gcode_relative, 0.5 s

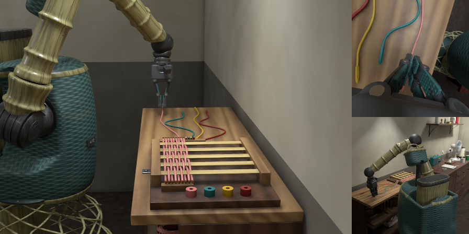R 388 238 46, 6 -20 -98, -96 -28 0, 4. Base. Camera 925 -1334 432, -28 92 -26, 96 29 0

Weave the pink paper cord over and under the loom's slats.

G91 G1 X26.7 Y-51.1 Z47.9 A-1.9 B-0.7 C35.4 S0.0
